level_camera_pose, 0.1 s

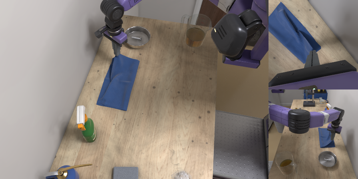R -95 863 739, 0 100 1, -75 0 67, 1. Camera 950, -1 86 52, 100 1 0
R476716435500600501425500567001

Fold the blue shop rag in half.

R474720439500600501437500577000
